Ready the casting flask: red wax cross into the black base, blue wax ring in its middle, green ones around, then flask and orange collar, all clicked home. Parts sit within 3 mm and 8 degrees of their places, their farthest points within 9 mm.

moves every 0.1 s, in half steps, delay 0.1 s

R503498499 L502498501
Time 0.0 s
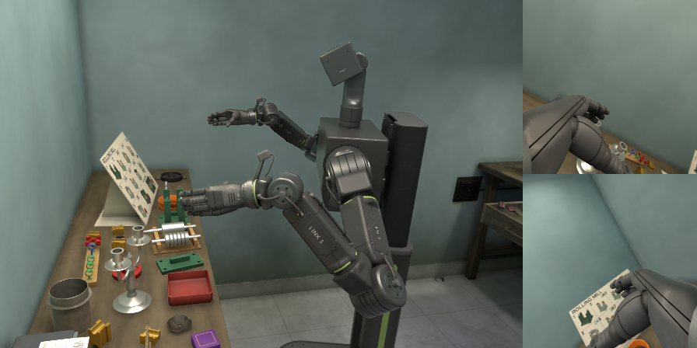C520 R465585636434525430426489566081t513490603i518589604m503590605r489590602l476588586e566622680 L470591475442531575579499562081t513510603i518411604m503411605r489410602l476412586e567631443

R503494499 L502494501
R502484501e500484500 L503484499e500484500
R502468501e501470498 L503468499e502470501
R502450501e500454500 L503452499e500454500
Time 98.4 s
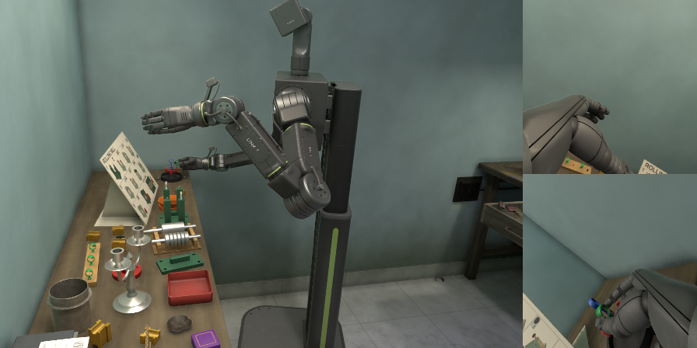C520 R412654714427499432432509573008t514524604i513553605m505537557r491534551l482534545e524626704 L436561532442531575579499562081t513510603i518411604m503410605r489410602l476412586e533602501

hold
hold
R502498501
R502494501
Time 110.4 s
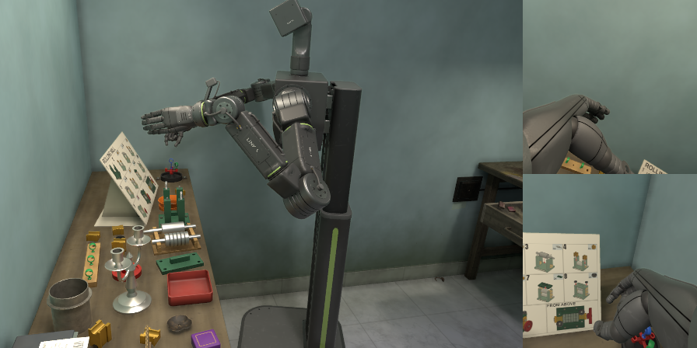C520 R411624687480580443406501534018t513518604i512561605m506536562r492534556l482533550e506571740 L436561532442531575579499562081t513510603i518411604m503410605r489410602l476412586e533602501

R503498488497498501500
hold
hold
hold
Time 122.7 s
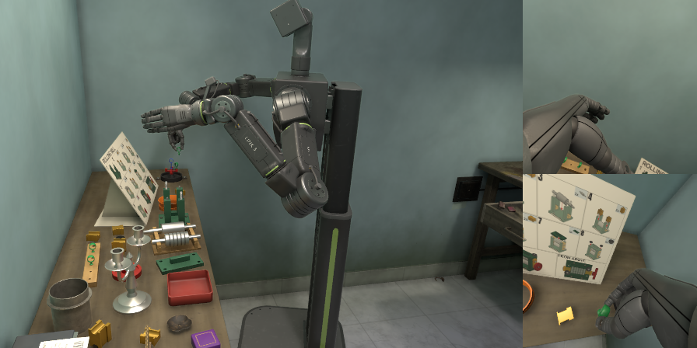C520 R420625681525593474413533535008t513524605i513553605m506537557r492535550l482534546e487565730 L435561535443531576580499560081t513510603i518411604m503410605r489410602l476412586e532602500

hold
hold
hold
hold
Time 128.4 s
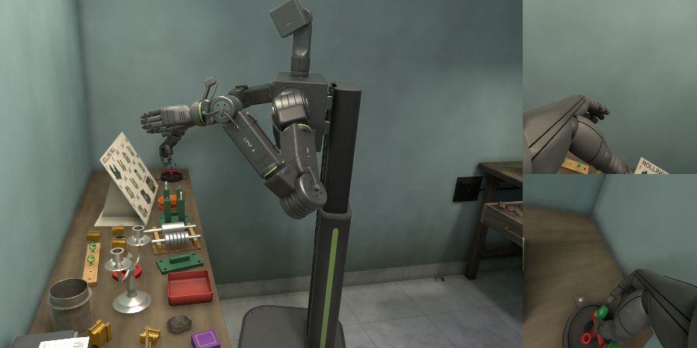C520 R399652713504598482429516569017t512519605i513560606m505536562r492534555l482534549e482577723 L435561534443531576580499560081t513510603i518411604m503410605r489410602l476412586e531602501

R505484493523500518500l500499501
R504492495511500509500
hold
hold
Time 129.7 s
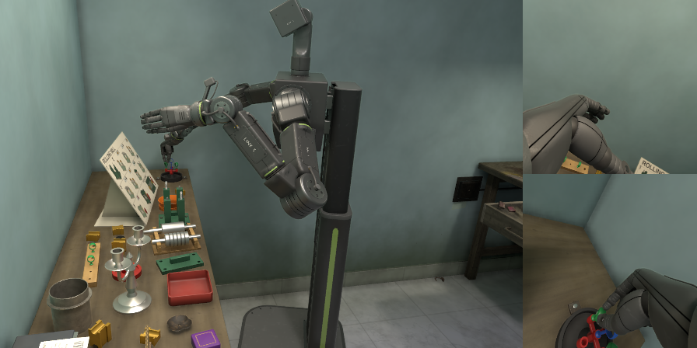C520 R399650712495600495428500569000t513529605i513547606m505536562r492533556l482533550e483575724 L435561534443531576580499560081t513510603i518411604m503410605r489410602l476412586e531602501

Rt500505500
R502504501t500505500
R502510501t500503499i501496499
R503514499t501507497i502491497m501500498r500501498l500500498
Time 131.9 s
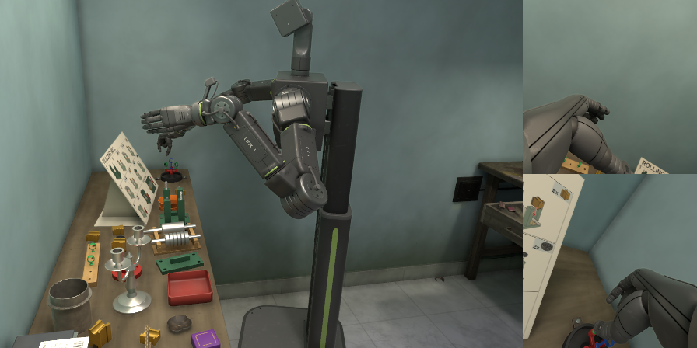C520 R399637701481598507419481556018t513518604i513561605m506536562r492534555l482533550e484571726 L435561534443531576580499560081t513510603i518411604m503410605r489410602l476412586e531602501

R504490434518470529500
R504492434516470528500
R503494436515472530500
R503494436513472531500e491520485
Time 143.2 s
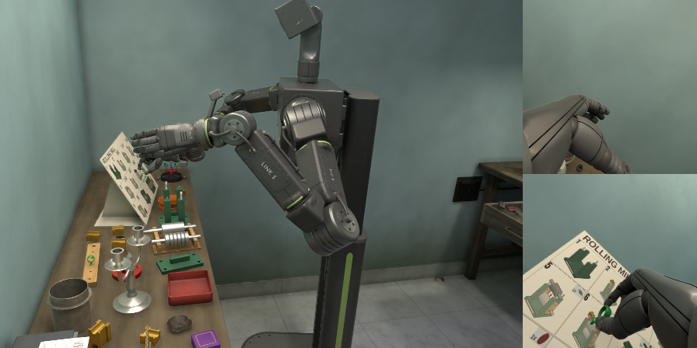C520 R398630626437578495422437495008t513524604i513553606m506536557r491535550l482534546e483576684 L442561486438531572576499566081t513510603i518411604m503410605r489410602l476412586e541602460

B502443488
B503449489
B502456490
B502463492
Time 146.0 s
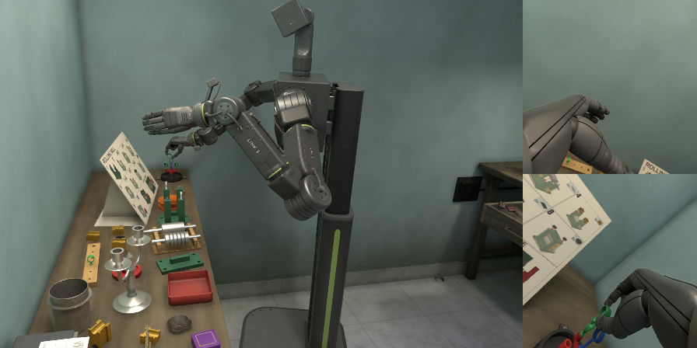C520 R405642707450585515414449506008t513524604i513553606m506536557r491535550l482534546e499573733 L437561530442531575579499561081t513510603i518411604m503410605r489410602l476412586e533602498

hold
R503506499
R504516500501502498500
R504524500
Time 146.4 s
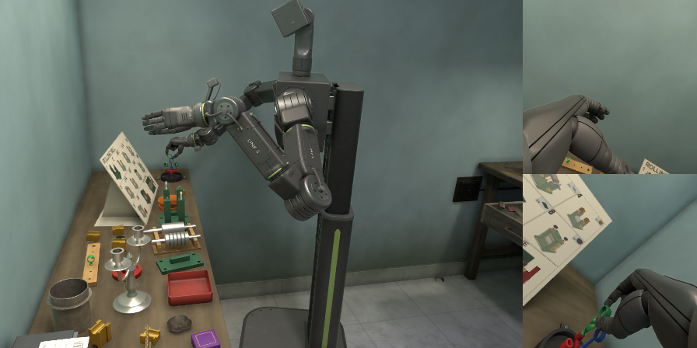C520 R406643707451586515414449506008t513524604i513553606m506536557r491535550l482534546e499574733 L437561530442531575579499561081t513510603i518411604m503410605r489410602l476412586e533602498

R505530498
R507534499e490510492
R507534499501500498500
R504528500
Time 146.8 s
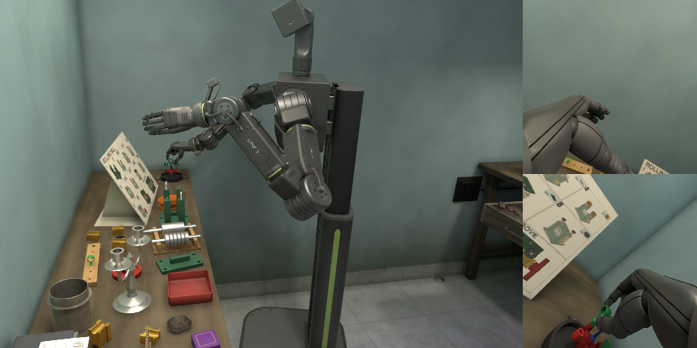C520 R406648706451586516414450506008t513524604i513553606m506536557r491535550l482534546e498576732 L437561530442531575579499561081t513510603i518411604m503410605r489410602l476412586e533602498

R504522500
R504518500
R503514499
R502508501
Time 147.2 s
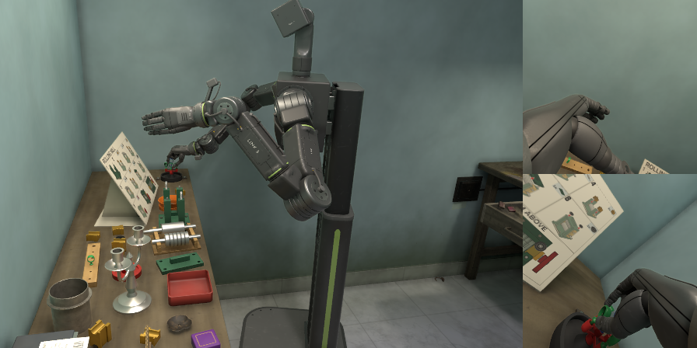C520 R407652706452586516413451506008t513524604i513553606m506536557r491535550l482534546e497578731 L437561530442531575579499561081t513510603i518411604m503410605r489410602l476412586e533602498

hold
hold
hold
Rt500503499i500498499
Rt500499500i500499500
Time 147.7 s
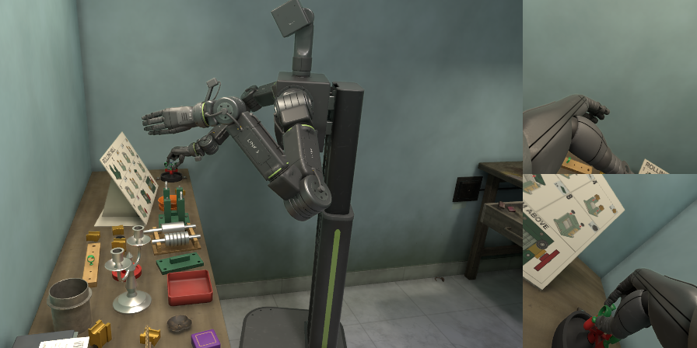C520 R407653706452586516413451506008t513524604i513553606m506536557r491535550l482534546e496579730 L437561530442531575579499561081t513510603i518411604m503410605r489410602l476412586e533602498

Ri500501500
Rt500498500i500502500
Rt500498500i500502500
Rt500497500i500503500
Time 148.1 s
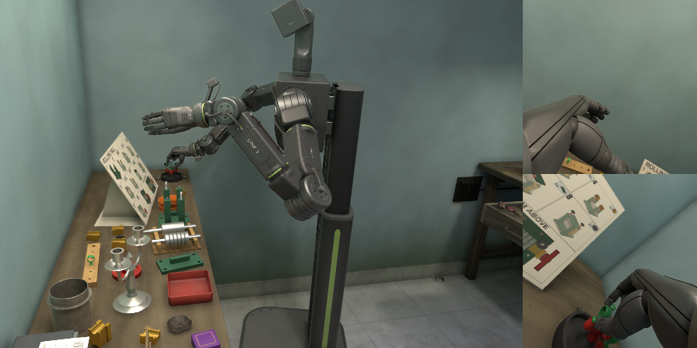C520 R407653706452586516413451506010t513523604i513554606m506536557r491535550l482534546e496579730 L437561530442531575579499561081t513510603i518411604m503410605r489410602l476412586e533602498

Rt500497500i500505500m500500502r500500502l500500501
Rm500500504r500499502l500499502
Rr500499504l500499502
Rm499500503l501499502
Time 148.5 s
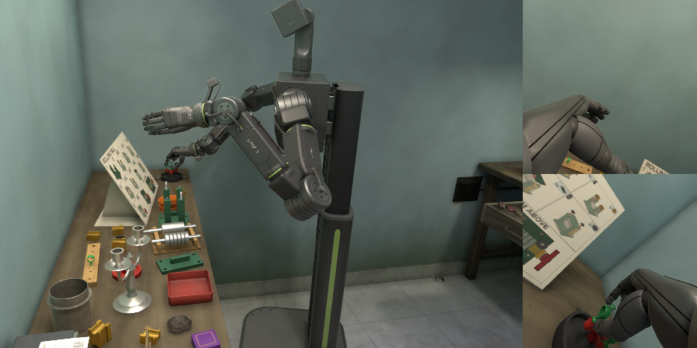C520 R407653706452586516413451506016t513519604i513560606m506536560r491534552l482533547e496579730 L437561530442531575579499561081t513510603i518411604m503410605r489410602l476412586e533602498

R502500501501500498500l500500501
R502498501499498493500r500500501l500500501
R502494501494498482500l500500501
R499490502490498472500
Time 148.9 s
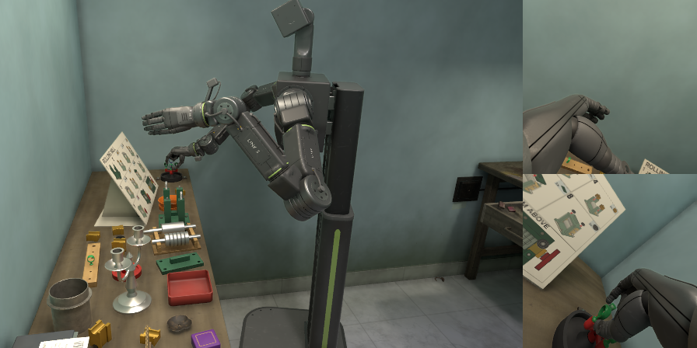C520 R407653706454588515412453506016t513519604i513560606m505536562r491533555l482533549e496577730 L437561530442531575579499561081t513510603i518411604m503410605r489410602l476412586e533602498

R499486502488498462500l501500501
R497484503485496457500
R497484503484496454500
R494484504484496454500
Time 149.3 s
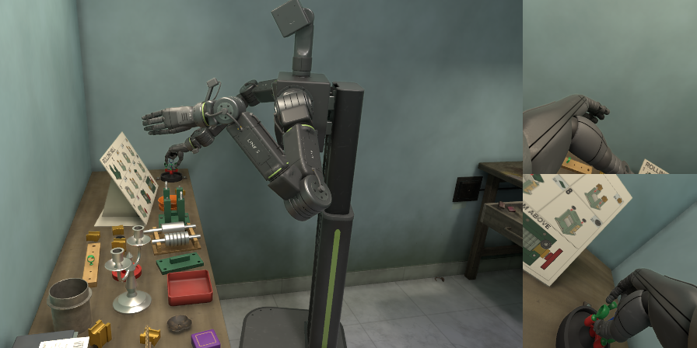C520 R407652707472596509405471507017t513519604i513560606m505536562r491533555l482532550e494571731 L437561530442531575579499561081t513510603i518411604m503410605r489410602l476412586e533602498

R492484503487498464500e463448480
Re478472486
hold
R503496499499500497500
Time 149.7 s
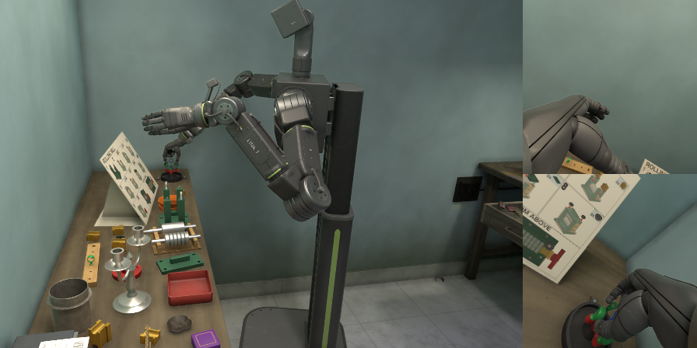C520 R406650707493600501400493506017t513519604i513560606m505536562r491533555l482532550e488562728 L437562530442531575579499561081t513510603i518411604m503410605r489410602l476412586e533602498

hold
hold
R502500501
Rt500505500i500494500
hold
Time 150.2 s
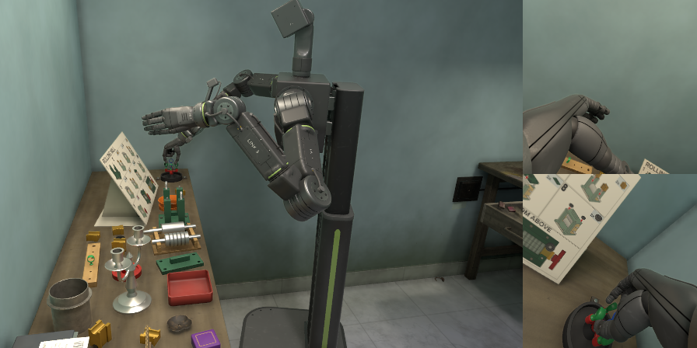C520 R406649707494600500400494506017t513519604i513560606m505536562r491533555l482532550e488562728 L437561530442531575579499561081t513510603i518411604m503410605r489410602l476412586e533602498

Ri500494500
R502500501t499504500i500494500e502510501
Rt499504500i500494500e502508501
Rt500504500i501493500
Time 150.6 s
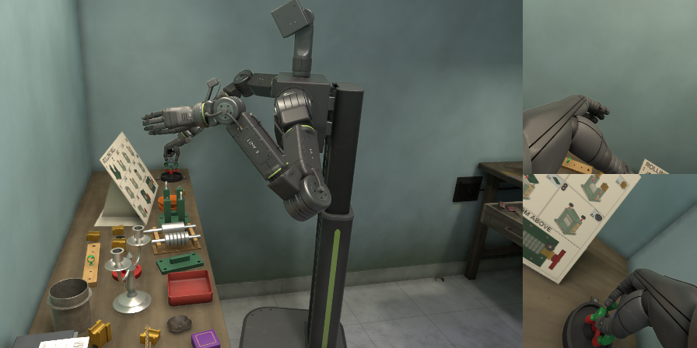C520 R406650707494600500400494507007t513525604i513552606m505536562r491533555l482532550e488563728 L437561530442531575579499561081t513510603i518411604m503410605r489410602l476412586e533602498

Rt500504500i501493500m500500501
Rt500504500i501493499
Rt500504500
Rt500505500
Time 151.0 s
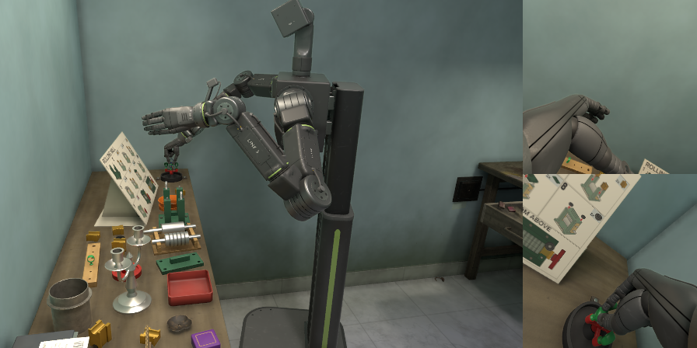C520 R406650707494600500400494507000t513529605i514545606m505536562r491533555l482532550e488563728 L437561530442531575579499561081t513510603i518411604m503410605r489410602l476412586e533602498

R502502501t500505500
R504508502t500505500
R504512502t500504499i500496499
R504516502t501507497i502491497m500500498r500501498l500501499
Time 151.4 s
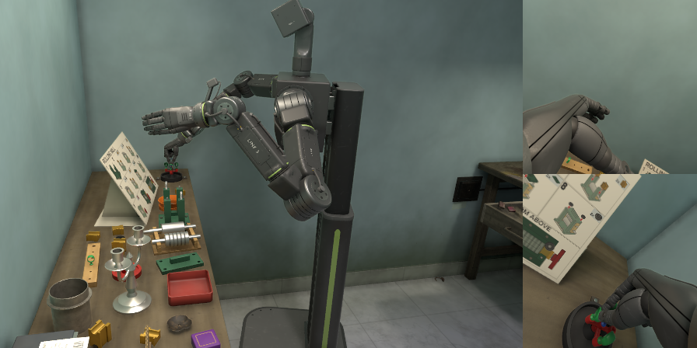C520 R406650707494600500400494507000t512534605i514545606m505536563r491533555l482532550e488563728 L437561530442531575579499561081t513510603i518411604m503410605r489410602l476412586e533602498

R502520501t501507497m500500497r500500497l500500498
R502524501
R504526502m500500497r500500498l500500498
hold
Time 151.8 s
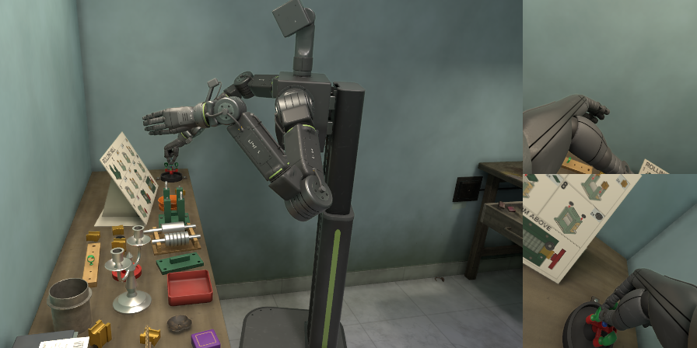C520 R406650707493600500400493507000t513533604i515544606m505536560r492534553l482533548e488564727 L437561530442531576579499561081t513510603i518411604m503410605r489410602l476412586e533602498

Rm501500497r500500498l501501498
hold
hold
R502500501t501505498i501493497m500500499r500501499e507504505
R501474498t500497500i499502500m500500502r500500501l500500501e515496511
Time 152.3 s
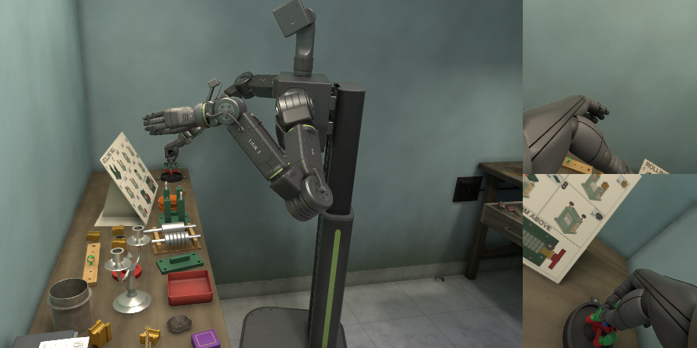C520 R406650707493600500400493507000t512534604i515545606m506536557r492534551l483534546e488564728 L438561530442531576579499561081t513510603i518411604m503410605r489410602l476412586e533602498

R500446478497498501500t500487501i498512500m499500505r500500502l501499502
R500426452493498506500t500484501i498517500m499500505r500501504l501498503
R504434419486496514500m500500504r500501503l500499502
R500452392478494521500r500500502
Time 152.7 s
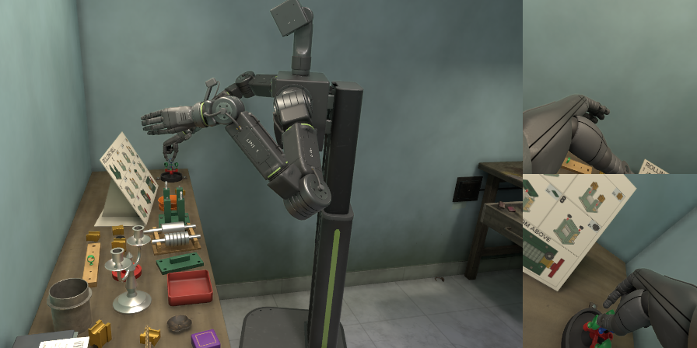C520 R405644703493600499400493506008t513524605i514554606m505536561r492534553l483532548e491562730 L436562531442531575579499561081t513510603i518411604m503410605r489410602l476412586e534601499

R497472377474492526500i499502500l500500501
R495482372471490527500r500499501e490546487
R496486370469490526500e489550485
R497488368467490527500l500501501e484560476
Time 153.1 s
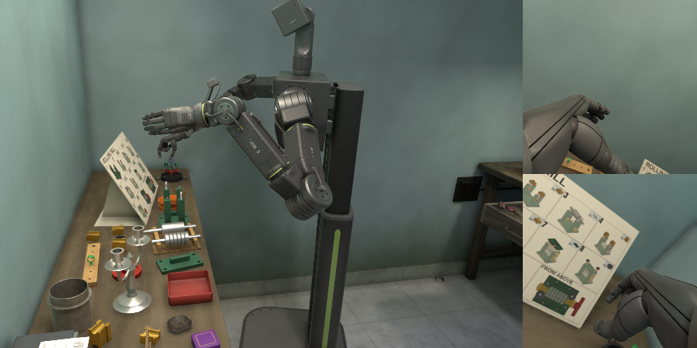C520 R404637683480597485402480504018t513518605i513561606m506536562r492534555l482532549e491567729 L437561530442531575579499561081t513510603i518411604m503410605r489410602l476412586e534601499

R498488369467492527500
R498490371468492525500
R497492377470492524500
R497494388474492521500
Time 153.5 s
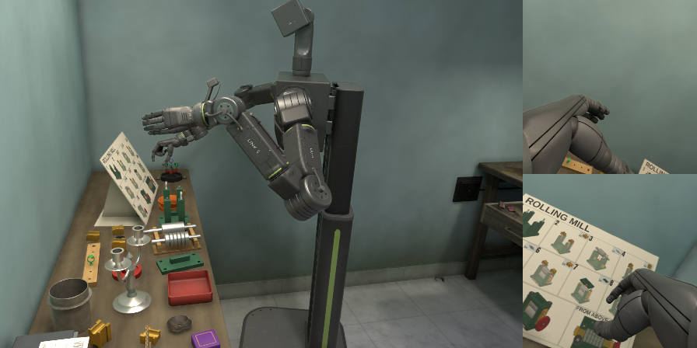C520 R403634656465586464407464504018t513518605i512561606m506536562r492533555l482533550e487582722 L437561530442531575579499561081t513510603i518411604m503410605r489410602l476412586e534602499

R497494414480496516500e484550461
R499494441488498508500e485528470
R500496470
hold
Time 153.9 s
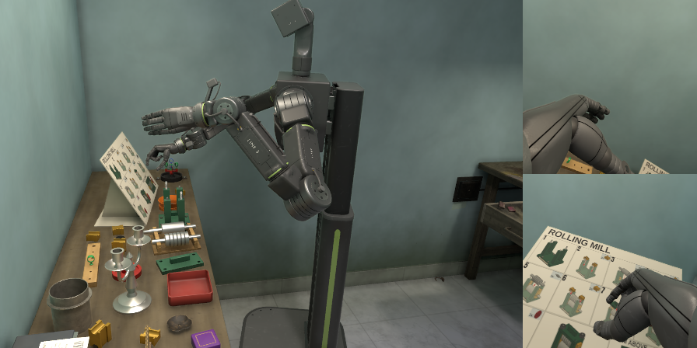C520 R401633642459579454410457506018t513518605i512561606m506536562r492533555l482533550e485588717 L437562530442531575579499561081t513510603i518411604m503410605r489410602l476412586e533602499

hold
hold
B500501500
B500508503
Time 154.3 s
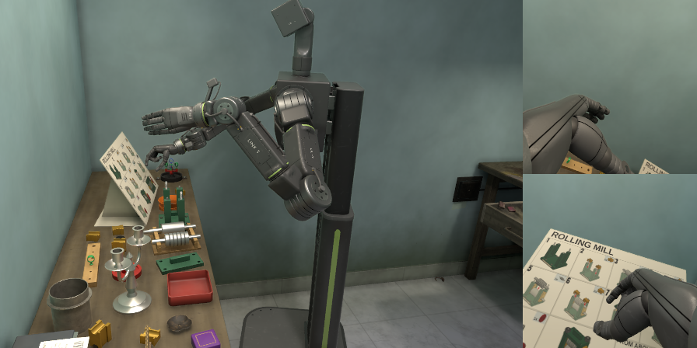C520 R401633640459578453410457506018t513518605i512561606m506536562r492533555l482533550e485589716 L437561530442531575579499561081t513510603i518411604m503410605r489410602l476412586e534602499

B500521507
B499535511
R501498487502500501500 B499546514
B498551516
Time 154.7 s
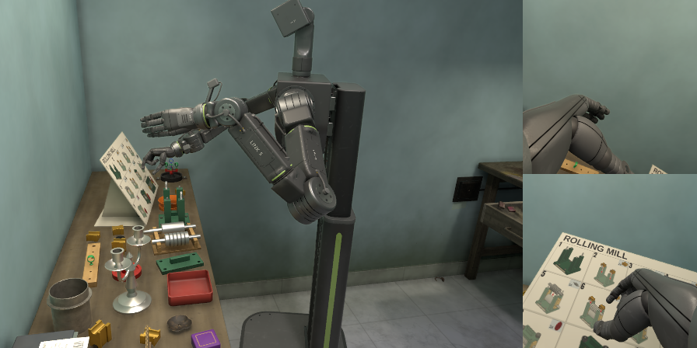C520 R400633627460578452410457504018t513518605i512561606m506536562r492533555l482533550e482589707 L438561519440531574578499563081t513510603i518411604m503410605r489410602l476412586e535602490

B498550516
B499543514
B500532510
R502500512 B500517505
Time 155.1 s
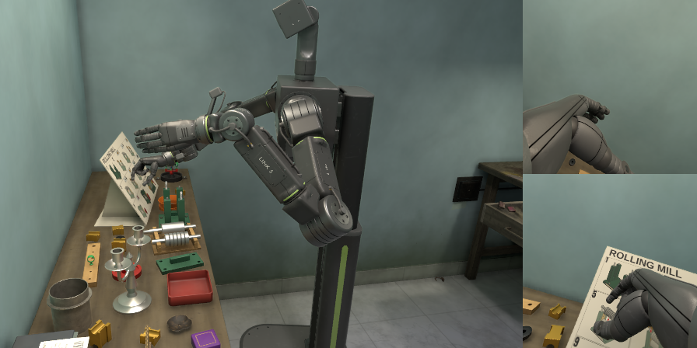C520 R399633598462579451410456500018t513518605i512561606m506536562r492533555l482533550e478589683 L442562490437530572575499566081t513510603i518411604m503410605r489410602l476412586e540602469

B499508502
B499511503
B499522505
B499535507
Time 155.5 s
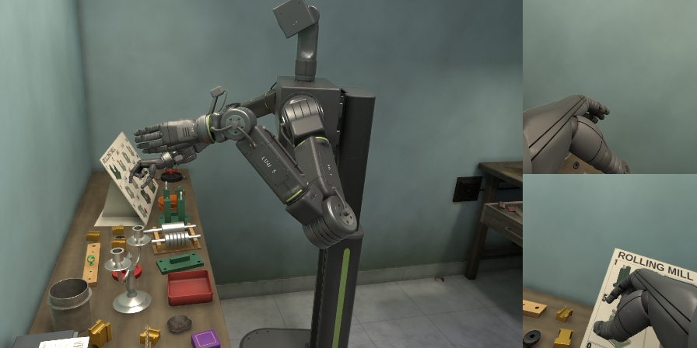C520 R399633594463578450410457499018t513518605i512561606m506536562r492533555l482533550e477589676 L443561488436532570574500567081t513510603i518411604m503410605r489410602l476412586e542601462

B499546509
B498553511
B498556512
B498556512
